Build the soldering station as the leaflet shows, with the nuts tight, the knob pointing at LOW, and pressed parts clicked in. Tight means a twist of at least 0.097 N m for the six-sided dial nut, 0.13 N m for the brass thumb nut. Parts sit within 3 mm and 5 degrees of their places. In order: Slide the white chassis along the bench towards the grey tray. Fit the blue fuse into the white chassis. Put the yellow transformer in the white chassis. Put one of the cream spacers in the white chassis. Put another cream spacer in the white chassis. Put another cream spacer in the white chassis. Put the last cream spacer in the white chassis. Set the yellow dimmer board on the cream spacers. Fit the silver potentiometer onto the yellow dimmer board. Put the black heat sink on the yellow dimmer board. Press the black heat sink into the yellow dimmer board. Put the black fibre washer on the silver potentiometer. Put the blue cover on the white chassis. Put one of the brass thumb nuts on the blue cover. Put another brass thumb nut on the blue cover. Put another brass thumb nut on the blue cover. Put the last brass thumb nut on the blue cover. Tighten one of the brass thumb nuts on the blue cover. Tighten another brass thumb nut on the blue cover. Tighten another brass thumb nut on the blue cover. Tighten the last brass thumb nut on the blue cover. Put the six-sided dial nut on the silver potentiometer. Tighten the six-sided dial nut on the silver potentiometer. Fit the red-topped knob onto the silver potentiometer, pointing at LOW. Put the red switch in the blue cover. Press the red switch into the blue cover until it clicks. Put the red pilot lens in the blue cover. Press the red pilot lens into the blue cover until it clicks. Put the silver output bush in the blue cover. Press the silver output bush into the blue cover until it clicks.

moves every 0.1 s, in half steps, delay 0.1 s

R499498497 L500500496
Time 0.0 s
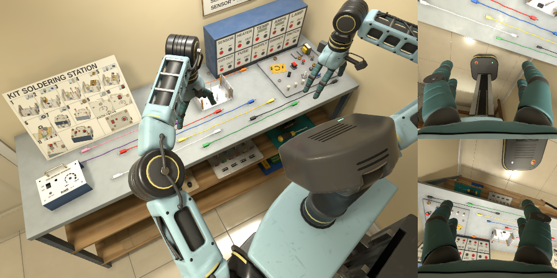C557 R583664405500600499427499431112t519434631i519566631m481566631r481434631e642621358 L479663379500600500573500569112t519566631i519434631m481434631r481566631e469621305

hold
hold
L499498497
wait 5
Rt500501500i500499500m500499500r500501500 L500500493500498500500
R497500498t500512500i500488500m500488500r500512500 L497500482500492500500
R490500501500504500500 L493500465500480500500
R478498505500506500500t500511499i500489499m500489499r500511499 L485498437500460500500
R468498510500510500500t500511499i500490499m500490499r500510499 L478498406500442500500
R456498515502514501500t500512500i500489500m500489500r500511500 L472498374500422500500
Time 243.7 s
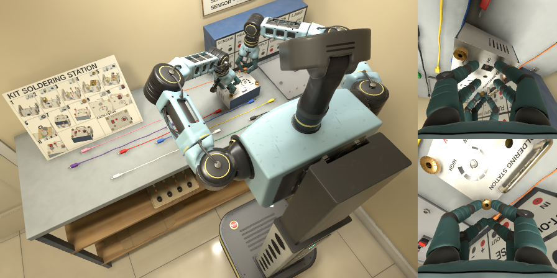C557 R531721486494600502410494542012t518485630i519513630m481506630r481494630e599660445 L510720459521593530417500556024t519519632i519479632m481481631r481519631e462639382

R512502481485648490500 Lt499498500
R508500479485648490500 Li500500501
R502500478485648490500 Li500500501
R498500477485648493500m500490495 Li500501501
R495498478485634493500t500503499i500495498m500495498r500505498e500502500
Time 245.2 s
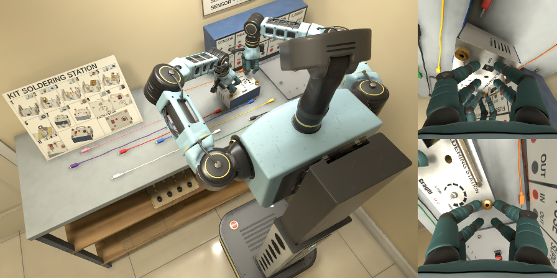C557 R533721483498600496474503596019t518482631i519518631m481515630r481484631e599661445 L510720458521593530417501556021t518518630i519481630m481481631r481519631e461639382

R484500518514352508500e501500498
R480496513514352508500m500501501 Lt501502501
R478490510515352510500r500499500 Lt502502501
R476488504515352510500 Li500499502
R477490500516352508500i500499500m500499500r500501500e499498502
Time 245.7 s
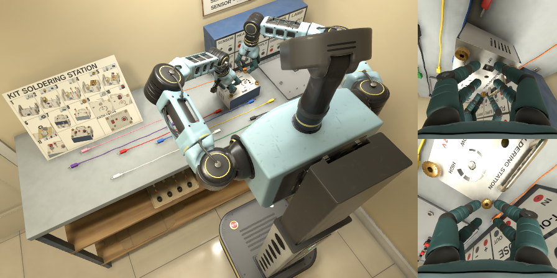C557 R530720486493600502404493529021t518482631i519519631m481519631r481482631e599660445 L510720458521593530418500557021t518518631i519481631m481481631r481519631e462639382

R479498496516352508500t500504500i500496500m500494499r500504500 Lt502503501
R479508492515354507500
R482512491512368507500i500496500m500495500r500504500 Li500499503
R485510490510388506500t500499500i500496500m500496500r500504500 Lt501503502
R488506493508422505500i500498500m500496500r500504500e500502500 Lt501503502i500498503
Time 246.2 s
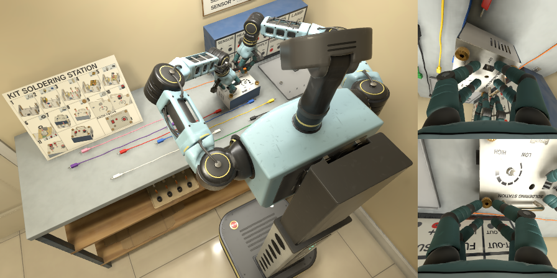C557 R527720485485599500425489435014t518484631i519515631m481514631r481485631e599661445 L510720458521593530418500557021t519519630i519481631m481481631r481519631e462639382

R493504496505454503500t500499500i500501500m500495500r500504500
Rr500504500 Li500497502
Rm500496500r500504500 Lt501504501
Rm500495500r500504500
Rr500504500 Li500497502
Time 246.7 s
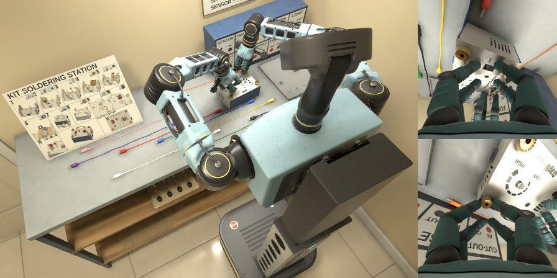C557 R525720484483599498452490413017t518483631i519516631m481508631r481491631e599662445 L510720458521593530418500557021t519518631i519481631m481481631r481519631e462639382

Ri500499500m500499500
Rt500504499i500494498m500495498r500505498 Li500496502
Rt500504500i500495500m500498500r500504500 Lt501505502
R500502504498514499500t500500501i500499500m500499499r500501499
R503504507497538498500t500502499i500495498m500494497r500506497 Li500496502
R505504510493572496500t500505498i500490496m500489495r500511495
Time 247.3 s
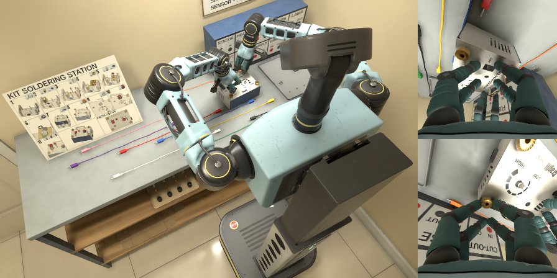C557 R525720484483599499449490414015t518484631i519515632m481507632r481493631e599661445 L510720458521593530418500557021t519518631i519481631m481481631r481519631e462639382

R511506512490604494500t500508496i500486494m500486493r500514493
R514504511488626493500r500513494e499492502 Lt500506502i500496502
R517504511486640492500r500513494e500490500
R519504507486646492500t500506498e500492500 Lt500507502
R520504503486648492500e497494501 Li500495502
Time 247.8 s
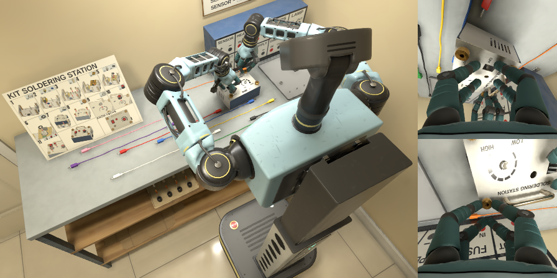C557 R528721486488599503404489473012t518485630i519514631m481505631r481494631e599661445 L510720458521593530418500557021t519518631i519481631m481481631r481519631e462639382

R520504498485648490500e496496500
R519504493485648490500e496496500
R516504489484648492500 Lt501508502
R514502485486648492500
R511502483486648492500
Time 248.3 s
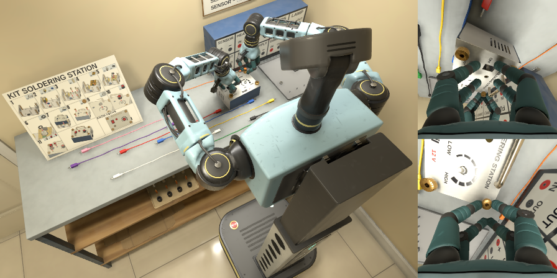C557 R532722485496600500427497568012t518485630i519514630m481505631r481494631e599660445 L510720458521593530417500556022t519518631i519481631m481481631r481519631e462639382

R508502479485648490500
R504502479485648490500e497500501 Lt500509502
R499500478484648492500i500489496m500487494e499496502 Lt500509503i500494503
R494500480486632492500t500503499i500495498m500494497r500506497e497498501
R493500484488610493500t500499500i500501500m500501500r500499500
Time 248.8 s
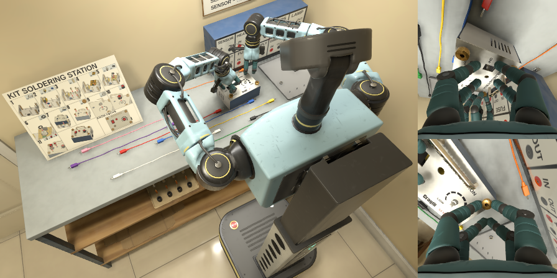C557 R534721481498600492519508598012t518485630i519513630m481505631r481494631e599661445 L510720458521593530417500556022t519519631i519481631m481481631r481519631e462639382

R494500491493564496500t500498500i500502500m500502500r500498500
R498500499498510499500t500496500i500504500m500504500r500496500
R500500507505452503500t500496500m500504500r500496500 Li500493502
R502500515508404505500t500499500 Lt500510502
R502502520512374507500t500502500i500500501m500509500r500491500
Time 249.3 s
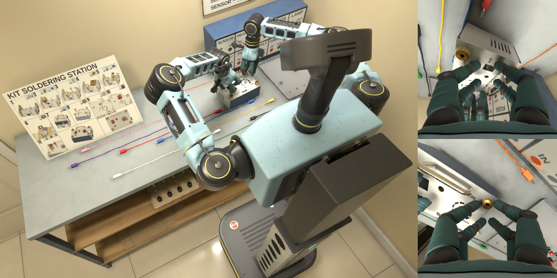C557 R534721480498600491538509592021t518480630i519518630m481510631r481490631e599661445 L510720458521593530417500556021t519519631i519481631m481481631r481519631e462639382

R498502522514360508500t500502500e500494500 Li500493503
R495502523515356507500t500500501i500500501m500507500e500490500 Lt501510503i500492503
R492502521515354507500
R487502518515352507500i500501500
R482500517515352510500 Lt501510503
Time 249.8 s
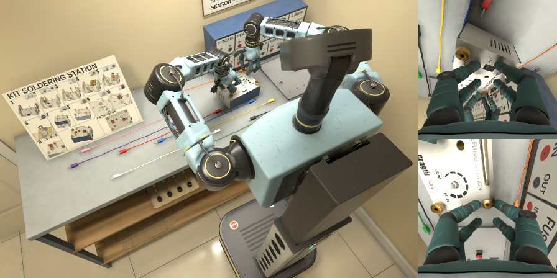C557 R533721484498600498447500585021t518481631i519518631m481518631r481482631e599660445 L510720458521593530417500556022t519519631i519481631m481481631r481519631e462639382

R480496513515352510500
R479490511515352510500e504498500 Lt501511503i500491503
R478488505515352507500e503494499
R477490502515352507500t500502500i500498500m500498500r500501500e500494500
R476500497515352507500t500506500i500494500m500494500r500505500
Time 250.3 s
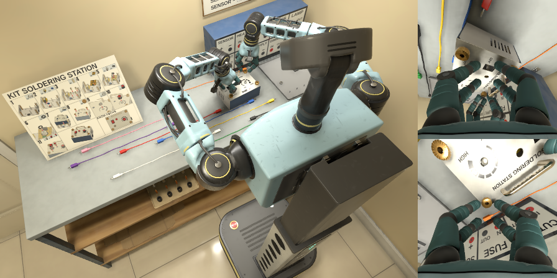C557 R529720486490600503400490499021t518481631i519519631m481519631r481481631e599660445 L510720458521593530417500556022t519519631i519481631m481481631r481519631e462639382

R478508493515352510500
R482510491514366508500t500506500i500494500m500494500r500505500
R485508490512388507500t500500499i500494500m500494500r500505500 Lt501512503i500490503
R489506491508422505500i500499499m500494500r500505500
R493506496i500499499m500494500r500505500
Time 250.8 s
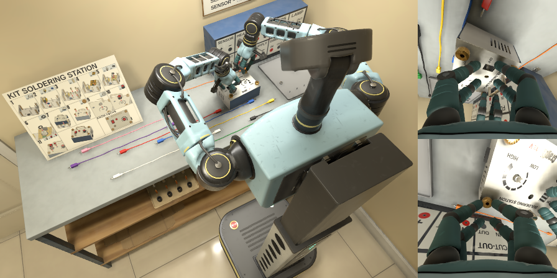C557 R526720484483599500440490420013t518485632i519514632m481511631r481488631e600662445 L510720458521593531417500556022t519519631i519481631m481481631r481519631e462639382

R497506501500494500500m500494500r500505500e500496500
R501506506497528498500r500505500e500492500
R505506510493566496500i500497499m500498499r500501499
R509504512490602494500t500504499i500492497m500494497r500506497
R513504513486628492500t500507498i500487495m500489494r500510495 Li500489503
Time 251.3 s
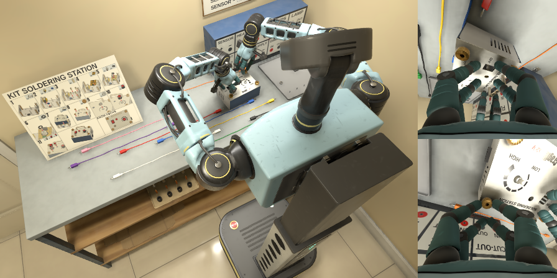C557 R526721485484599500433489426014t518484631i519515631m481506632r481492631e600661445 L510720458521593531417500556022t519519631i519481631m481481631r481519631e462639382

R517504511486640492500t500508497i500485494m500487493r500512494 Lt501513503
R519504507486646492500e496494502
R520504503486646492500t500508497r500512494e496492502
R520504498485648490500e494492501 Li500488504
R519504493485648490500e498498499
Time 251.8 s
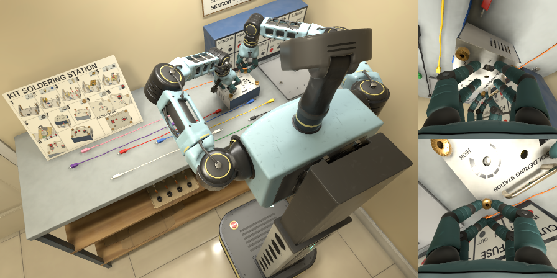C557 R530721486492600503401491513011t518486630i519513631m481504631r481493630e599661445 L510720458521593531417500556022t519519631i519481631m481481631r481519631e462639382

R516504489485648490500e498498499
R516504486486648492500
R511502483486648492500
R507502481485648490500 Li500488503
R504502479484648492500e503500499
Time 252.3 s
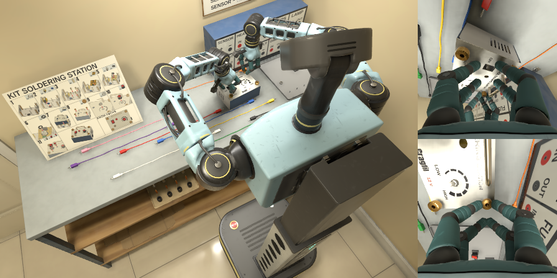C557 R533722483498600498459501591011t518486631i519513631m481504631r481493630e599660445 L510720458521593530418500557023t519520631i519481631m481481631r481519631e462639382

R499500478484648492500i500487495m500489494r500511495
R496500481486634492500t500504499i500494498m500494498r500505498 Li500487503
R493500484488612493500t500499500i500501500m500501500r500499500
R494500491493564496500t500498500i500502500m500502500r500498500
R498500499498508499500t500496500i500504500m500504500r500496500
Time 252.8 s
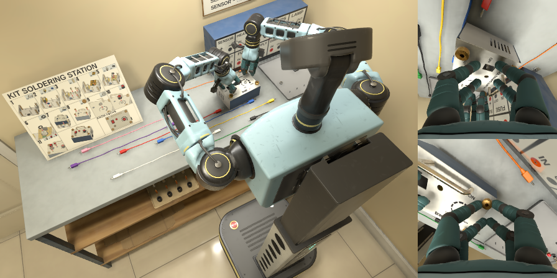C557 R533721480498599490547510588014t518484631i519515631m481506631r481492631e599661445 L510720458521593530418500557023t519520631i519481631m481481631r481519631e462639382

R500500507505450503500t500494500i500505500m500512500r500491500 Lt500511502
R503500514508404505500t500497500i500505500r500491500e503494499
R502502520512376507500t501501500i500502500m500509500e496492502
R500502523515362507500t501502500e496492502
R495502523515356507500i500499500e497494501
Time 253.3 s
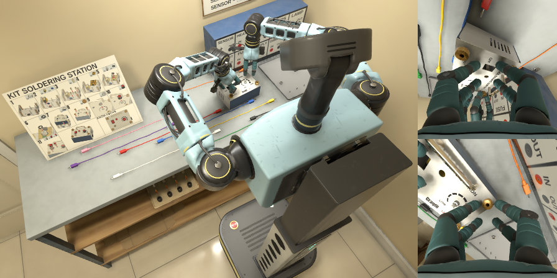C557 R534721481498600493504507600023t518481631i519520631m481517631r481483631e599661445 L510720458521593530417500556025t518521631i519481631m481481631r481519631e462639382

R491502522515352507500 Lt501509502
R487500518515352507500
R483500516515352510500 Lt501508502
R480496513515352510500 Li500487502
R479490511514352508500e503496499 Lt501507502
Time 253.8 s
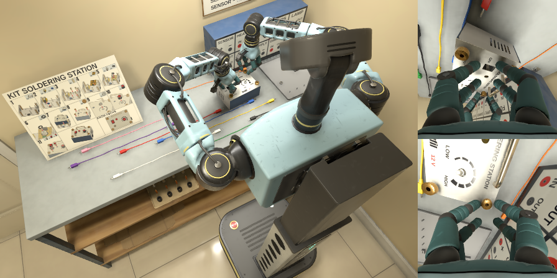C557 R532721485495600501418495557021t519481631i519519631m481518631r481482631e599660445 L510720458521593530418500557025t518521631i519481631m481481631r481519631e462639382

R478488505515352507500e503494499
R478490501515352507500t500501500i500499500m500499500e503496499
R477500495516352508500t500505500i500495500m500495500r500504500e506502499 Li500488503
R478508493515352510500e500510500 Lt501507502
R482510491514366508500t500505500i500495500m500495500r500504500e500508500
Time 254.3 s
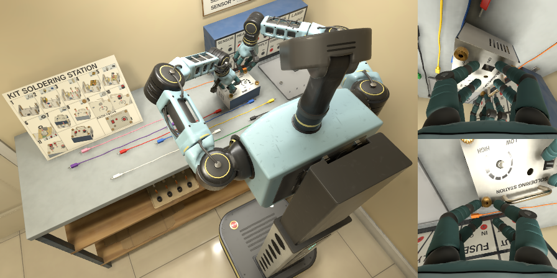C557 R527720486487599502409489459016t519484631i519517631m481516631r481483631e599660445 L510720458520593531417499556025t518520631i519480631m481481631r481519631e462639382

R486508492510388506500t500499500i500495500m500495500r500504500
R491506492507422504500i500499500m500495500r500504500
R493504496503456502500m500495500r500504501
Ri500500499m500495500r500504500 Li500489503
Rm500495500r500505500 Lt502506502
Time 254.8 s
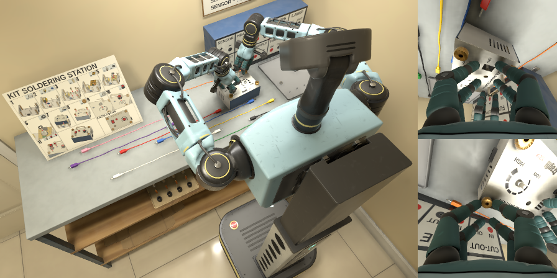C557 R525720484483599498450490414016t519483631i519515632m481509631r481489631e599661445 L510720458520593531418499557025t518520631i519480631m481481631r481519631e462639382

R500502500m500496500r500505500
Rr500505500 Li500489503
Rt500503499i500496499m500496498r500503498 Li500490504
Rt500506498i500491497m500491496r500507496
Rt500504499i500493498m500494497r500504497
Rt500504499m500494497r500505498 Lt501505502
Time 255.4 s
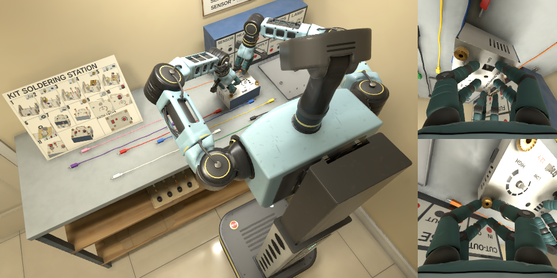C557 R525721484483599498451490413014t519484631i519515631m481505631r481493631e600662445 L510720458521593531418499557025t519521631i519480631m481481631r481519631e462639382

hold
R499502502i500493498
Rm500494497r500506497 Lt501504502
Rt500505498
Ri500492497r500507497 Li500490503
Rm500493497
R500502500
Ri500491497r500507497 Lt502504501
R502502501500504500500r500508497 Li500491503
R502504504498524499500m500492497
R505504508497550498500t500505498m500492496
R510504511492586495500i500490496r500508496 Li500491502
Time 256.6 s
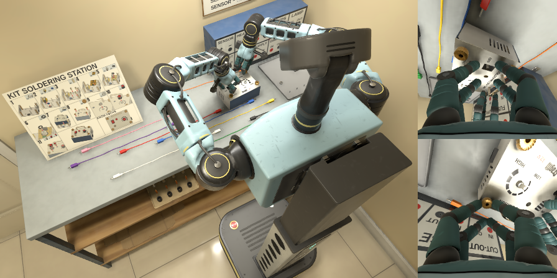C557 R525721484483599499449490415013t519485631i519515631m481505631r481493631e600662445 L510720458521593530418500557025t519520632i519480632m481481631r481519631e462639382

R514504511488614493500t500506498i500489495m500490495r500510495e497494501
R517504511486634492500t500507498i500488495m500489495r500511495e497490501 Lt501503500
R520504510486642492500i500487495m500488494r500512495
R521504504486646492500 Li500492503
R522504499486648492500 Lt501502501
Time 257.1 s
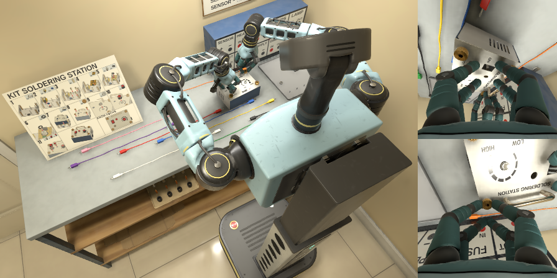C557 R528721486488599503404490473012t519486630i519514631m481505631r481493630e600661445 L510720458521593530418500557025t519520631i519480631m481481631r481519631e462639382

R521504497486648492500
R520504491486648492500e494498501 Li500492503
R517504487486648492500e494496501
R514504485485648493500e500496500
R512502481484648492500 Li500493503
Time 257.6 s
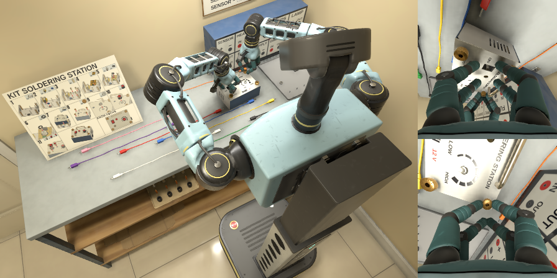C557 R532722485496600501426497567012t519486630i519514631m481505631r481493631e599661445 L510720458521593530418500557025t519520631i519480631m481481631r481519631e462639382

R507502481484648492500
R501502479485648490500 Lt501501502
R499500478485642490500t500505498i500491496m500492496r500508496
R496500481486624492500t500502499i500498499m500498499r500502499e501500498
R494500487490592494500t500499500i500502500m500501500r500499500 Li500494503
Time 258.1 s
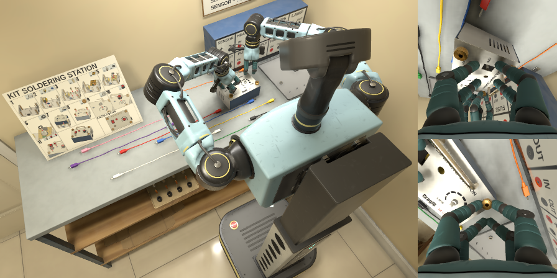C557 R534722481499600492518508598012t519485631i519514630m481505631r481493631e599661445 L510720459521593531418500557025t519520631i519479631m481481631r481519631e462639382

R498500496497536498500t500497500i500504500m500503500r500497500 Lt501501501
R501498503502480501500t500495500i500505500m500506500r500494500 Li500495503
R503500511507426504500t500495500i500505500m500512500r500490500
R503502518510388506500t500499500i500501500
R501504522514366508500e496494502
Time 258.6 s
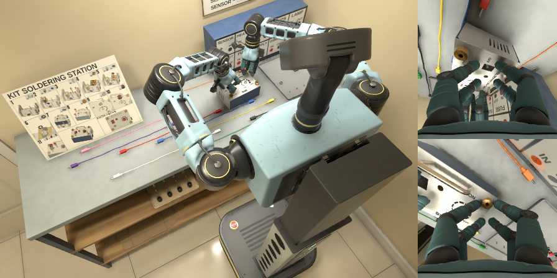C557 R534721480498600491538509592022t519481631i519519630m481511631r481487631e599661445 L510720458521593530418500557025t519520632i519480632m481481631r481519631e462639382

R498502522515356507500
R493502522516354508500i500499501 Li500495502
R490502520515352507500i500500501
R487500518514352508500 Lt501500500
R482498514514352508500e500498500
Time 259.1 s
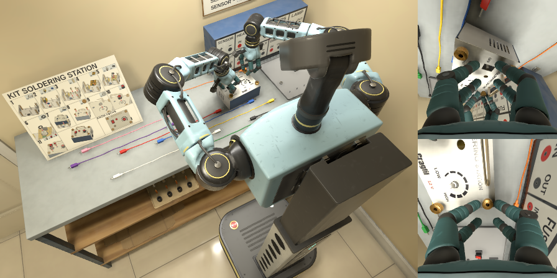C557 R533722484498600499446500584021t519481631i519519631m481518631r481482631e599661445 L510720458521593530418500557025t519520632i519480632m481481631r481519631e462639382

R479492511515352510500e504494500 Li500496502
R479488508516352508500e502494501
R479490503516352508500e502498501
R478494498515352507500t500504501i500495500m500495500r500505500e497502501 Lt501499500
R478502493514352508500e497506501
